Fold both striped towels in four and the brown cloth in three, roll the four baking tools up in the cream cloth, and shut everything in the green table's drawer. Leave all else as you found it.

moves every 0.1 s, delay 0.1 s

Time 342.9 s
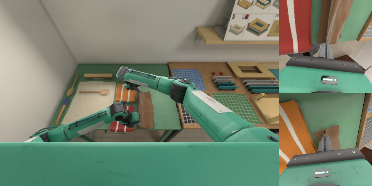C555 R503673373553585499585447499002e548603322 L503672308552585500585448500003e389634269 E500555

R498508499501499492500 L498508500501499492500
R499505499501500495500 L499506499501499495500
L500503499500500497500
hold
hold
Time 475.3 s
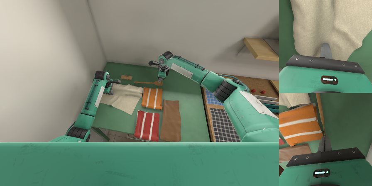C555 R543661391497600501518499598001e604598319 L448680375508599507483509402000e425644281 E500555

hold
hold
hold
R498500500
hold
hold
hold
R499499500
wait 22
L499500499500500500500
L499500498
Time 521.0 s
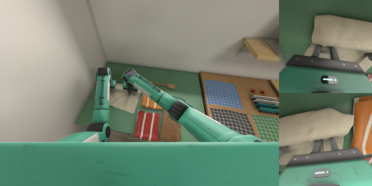C555 R487681372500600500598500482027e555625308 L445680380500600502598501482028e452642286 E500555

R501501499500500500497 L501501499499500500497
hold
R501501499500500500497 L501501499500500500497
hold
R501502499500500500497 L501501499500500500497
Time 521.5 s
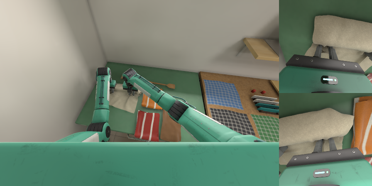C555 R487681372500600500598500482021e555625307 L445680380500600502598501482023e452642286 E500555

hold
R501501499500500500497 L501501499500500499497
hold
R501501499500500500497 L500501499500500500497
hold
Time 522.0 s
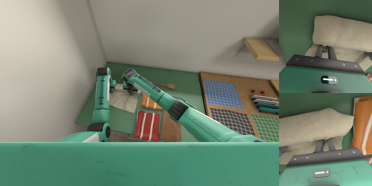C555 R487680372500600500598500482014e556625307 L445680380500600502598500482016e452642286 E500555

R501502499500500500497 L501501499500500500497
hold
R501501499500500499497 L500501500500500500497
hold
R501501499499500500497 L500501499500500500497
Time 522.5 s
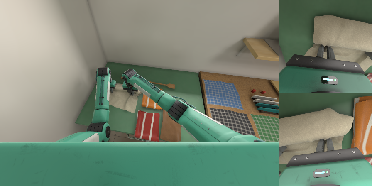C555 R487680372500600501598500482011e555625308 L445680380500600502598500482011e452642286 E500555

L500501499
R502502499
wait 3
L500501499
R501501499
hold
R501502500
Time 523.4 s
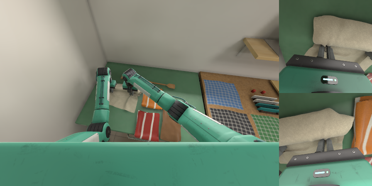C555 R487680372500600500598500482008e555625308 L446680380500600502598500482009e452642286 E500555

L500501499
hold
R501501499 L501501499
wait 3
R501502499 L501501499
hold
R500501499
hold
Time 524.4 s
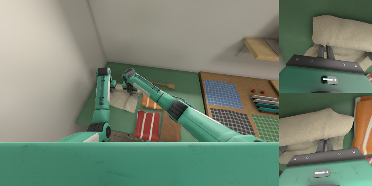C555 R487680372500600500598500482008e554625308 L446680380500600503598500482009e452642286 E500555

L501501499
R500502500500500500497
hold
R501501499
R501501499 L501501499
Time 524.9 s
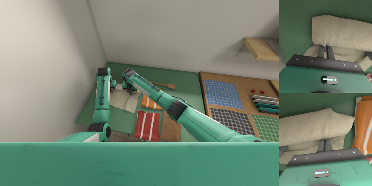C555 R486680372500600500598500482004e554625308 L446680380500600503598500482009e452642286 E500555

L502501499
R500501499500500500507
hold
L501501499499500500497
hold
hold
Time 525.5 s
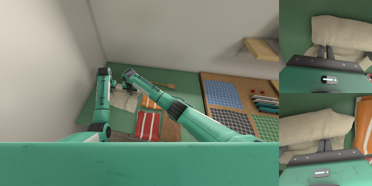C555 R486680372500600500598500482004e554625308 L446680380500600502598500482004e452642286 E500555

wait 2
R501500499 L501500499
R501498499501500499500 L501498499501500500500
R501495499 L500495499
R501492499 L500492499
R501490499501500500500 L501489500
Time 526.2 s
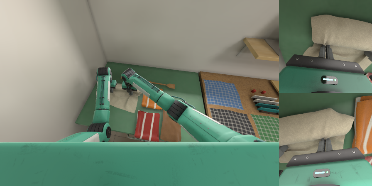C555 R486679372500600501598500481004e555625307 L447679379500600502598500482004e453642286 E500555

R501489499502500499500 L501488499501500500500
R501490499 L500489499
R501490499501500500500 L500491499501501500500
R501492499501500500500 L500493499
R501495499 L500495499
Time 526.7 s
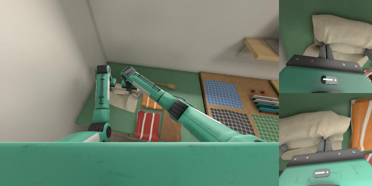C555 R486675372501600503598500481004e556625308 L447674379501600504598500481004e453642286 E500555

L500497499
hold
hold
hold
hold
hold
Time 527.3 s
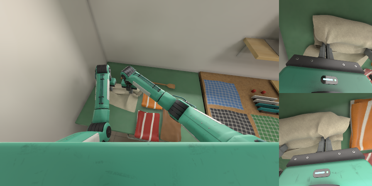C555 R486674372501600503598500481004e556625308 L447674379501600504598500481004e453642286 E500555

hold
hold
hold
hold
hold
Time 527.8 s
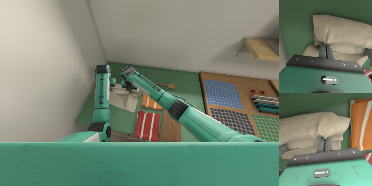C555 R486674372501600503598500481004e556625308 L447674379501600504598500481004e453642286 E500555

hold
hold
R499498499500500500526
R498498499
hold
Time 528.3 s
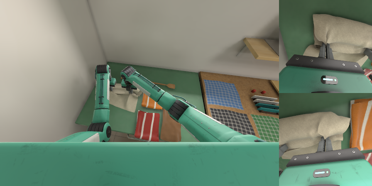C555 R486674372501600503598500481024e555624308 L447674379501600504598500481004e453642286 E500555

hold
hold
hold
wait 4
R501497499501500500500 L501498499
R501495499 L501497499
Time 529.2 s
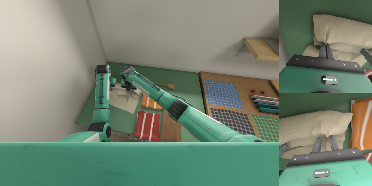C555 R486674372501600503598500481030e555624308 L447674379501600504598500481004e453642286 E500555

R501493498501500500500 L501495499501499500500
R502491498501500500500 L500494499
R503490496502500500500 L500493499502500499500
R503488495 L500492500
R503488493502500500500 L500491500502500500500
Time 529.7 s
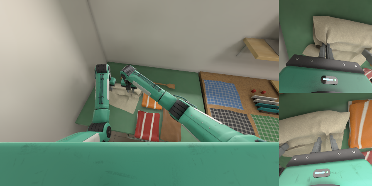C555 R486670371501600506598500481030e557625308 L447671379501600506598500482004e453642286 E500555

R503489493503500500500 L500490501503500500500
R503491491503500501500 L501490502503500500500
R502492490503500502500 L501491503503500499500
R501494489503500502500 L500491503503500499500
R501495488503500501500 L500492503503500500500
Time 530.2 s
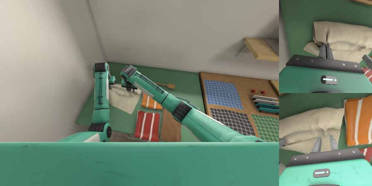C555 R487665368500599510598502481030e561627306 L447668380502600510598500482004e453642286 E500555

R501496489503500501500 L500493503502500500500
R501497490 L500494503502500500500
R501497493501500501500 L500495502
R501498495 L501496501501500500500
R501499497
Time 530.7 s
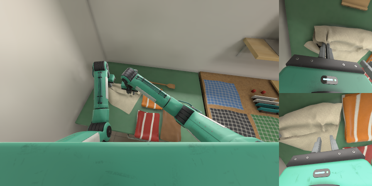C555 R488664363498599515598505481030e564630303 L446665382502599513598500482004e453641287 E500555

hold
hold
hold
R497500497501500501497
R493501495502500502500
R489502493503500503497
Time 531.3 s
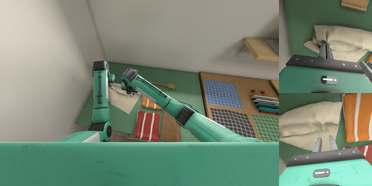C555 R487664362497599515598506482027e564631302 L447664383503599514598500482004e453641287 E500555

R486503492504500505500e499504495
R482506491504500506497
R480509491505500507500
R478511493505501508497
R478512496505501508500
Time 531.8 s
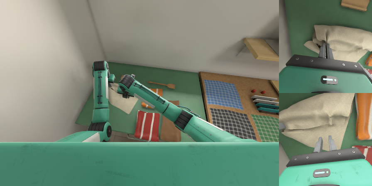C555 R477668358485596524596519482018e563635297 L447665383503599514598500482004e453641287 E500555

R479514497505501507497
R481515498505500507500
R485514499504500506497
R488512500503501505500
R491510500502501504497
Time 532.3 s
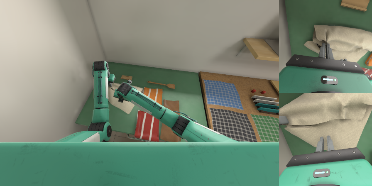C555 R467676358475592530593531482012e560639292 L447665383503599514598500482004e453641287 E500555

R494507499502500503500
R497503499501500502497
hold
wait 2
R501500499
R501502499
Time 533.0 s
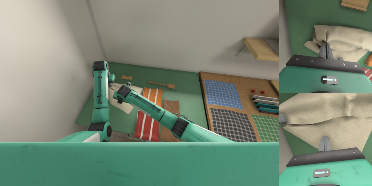C555 R466678358473591532592534483000e559640290 L447665383503599514598500482004e453641287 E500555

R501504499
R500505499
R500504499
R500505499 L500499499
hold
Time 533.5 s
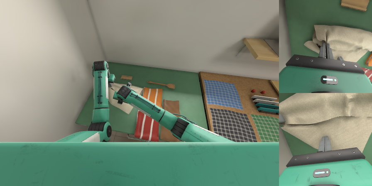C555 R465680358472591532592534483000e559640290 L447664383502599514598500482004e453641287 E500555

hold
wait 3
L499498501500500500496
L498497503
L497497504
L497497504500500500509
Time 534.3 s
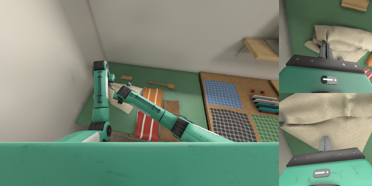C555 R465680358472591532592534483000e559640290 L446664384503599514598500482003e452641289 E500555

L498497503
L498498503
hold
hold
hold
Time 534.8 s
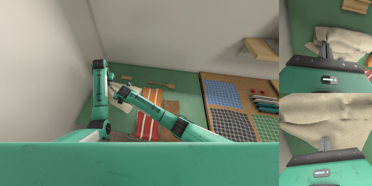C555 R465680358472591532592534483000e559640290 L445664385503599513598500482004e452640290 E500555

hold
hold
hold
hold
hold
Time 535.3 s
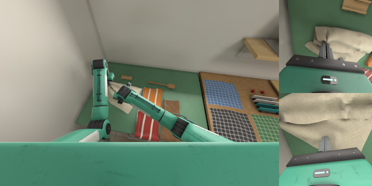C555 R465680358472591532592534483000e559640290 L445664385503599514598500482004e452640290 E500555

hold
L498499501
L498498503
L497498504
L497497504
L497497503
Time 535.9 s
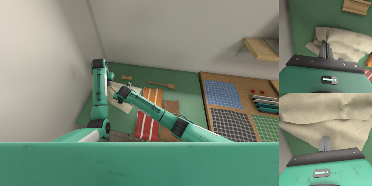C555 R465680358472591532592534483000e559640290 L444663387503599513598500482004e451639291 E500555

L498497503
L499498502
hold
hold
hold
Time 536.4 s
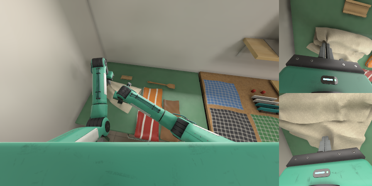C555 R465680358472591532592534483000e559640290 L444663388503599513598500482004e451638292 E500555

hold
L499499501
L498498503
L497497504
L497497504
L498497503
L498497503
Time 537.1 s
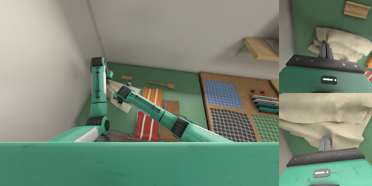C555 R465680358472590532592535483000e559640290 L443662389503599513598500482004e450638294 E500555

hold
hold
hold
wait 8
L499497502501500500509
L499497503
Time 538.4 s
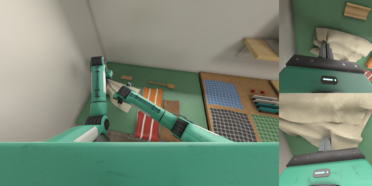C555 R465680358472590532592535483000e559640290 L442662390503599513598500482004e450637294 E500555

L500498503
L500499502
L500498502
L500498502
hold
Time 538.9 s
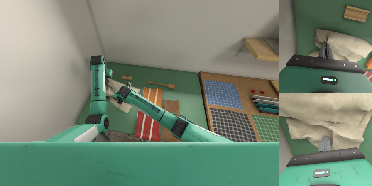C555 R465680358472590532592535483000e559640290 L442661392503599514598500482003e449636296 E500555

L500499500
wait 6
L501496500500500500506
L502494501501500500500
L503491502502500500500
L504488503502500500500
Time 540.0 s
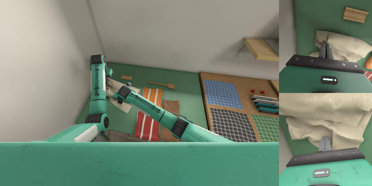C555 R465680358472590532592535483000e559640290 L442660393503599515598500482003e450636296 E500555

L505485506503500500500
L507484508504500499500
L507485509505500499500
L507487511505500499500
L508490514505500499500
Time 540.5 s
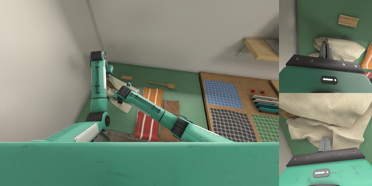C555 R465680358472590532592535483000e559640290 L445653396504598521598500482003e451634298 E500555

L509493516506499499500
L508496516506499499500
L508497517506500499500
L507497518506500499500
L507497518506500499500
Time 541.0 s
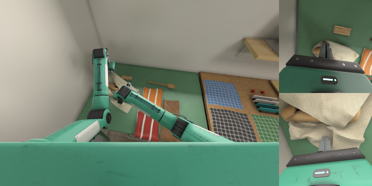C555 R465680358472590532592535483000e559640290 L449650405505595530598500482003e453631301 E500555

L506499518506500499500
L506500518506500499500
L505502517505500499500
L504506516505500499500
L503509515505500499500
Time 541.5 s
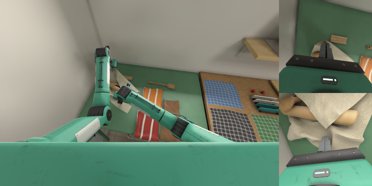C555 R465680358472590532592535483000e559640290 L452651416507592539598500482003e453628305 E500555

L502510513505500499500
L501509511504500500500
L501508509503500500500
L502506507
L501504504502500500500
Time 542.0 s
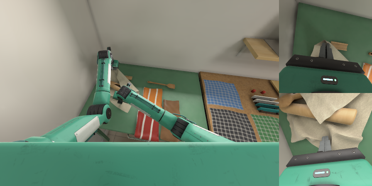C555 R465680358472590532592535483000e559640290 L453656422508589545598500482003e453627306 E500555

hold
L500500500
hold
hold
hold
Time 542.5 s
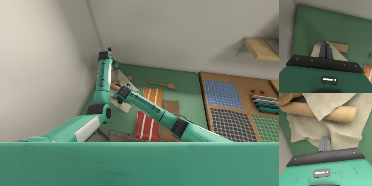C555 R465680358472590532592535483000e559640290 L453657423508588546598500482003e453627306 E500555

hold
hold
R502498498
R503496496499500498500
R504491495499500497500
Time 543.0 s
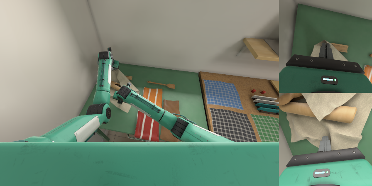C555 R465679358472591532592534483000e559640290 L453657423508588546598500482003e453627306 E500555

R504486495499500497500
R503489497
R501495498
hold
hold
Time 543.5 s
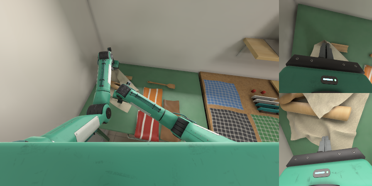C555 R467675356476592531593531482000e559639291 L453657423508588546598500482003e453627305 E500555

R505489498499499498540
R511479498499499496540
R515476499498500496540
R517479500498500497521
R519481503498500497500
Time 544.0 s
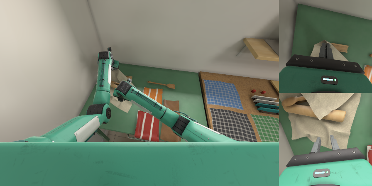C555 R471668356480594528595526482044e561637294 L453657423508588546598500482003e453627305 E500555

R520482504498500497500
R521484505498500497500
R522486506498499497500e513492511
R523488508498499497500
R522489509499500497500
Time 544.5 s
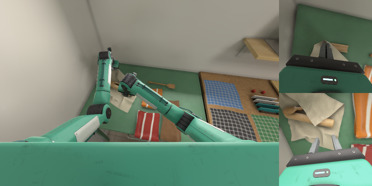C555 R481660358484595525596521482044e566635297 L453657423508588546598500482003e453627305 E500555

R521492508499500498500
R517494507499500499500
R514496506499500499500
R510497504
R505498501500500499500
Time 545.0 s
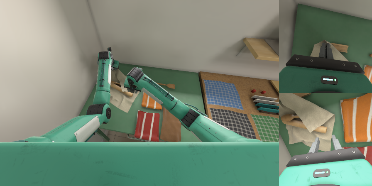C555 R491656363487596523597517482044e571633300 L453657423508588546598500482003e453627305 E500555

hold
hold
R500500499
hold
hold
R500500499
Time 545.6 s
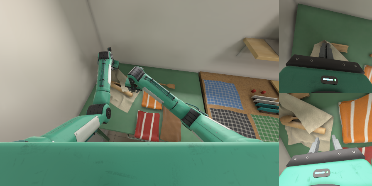C555 R492656363488596523597516482044e572632300 L453657423508588546598500482003e453627305 E500555

hold
hold
hold
R498500501499501500488 L500499498500500499500
R495502502498503499500 L499500498500500498500
R492503504497505499500 L497501498499500497500
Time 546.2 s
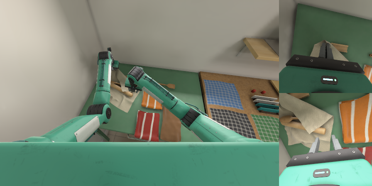C555 R492657364488597522597516481033e571632300 L453657423509588546598500482003e453627305 E500555

R489503506496506499500 L496502497499500496500
R486504507494507498500 L495502496499500496500
R485505508494508498500 L494503496498500495500
R484506509494508498500 L494503496498500495500
R484506510494509498500 L494503496498500494500
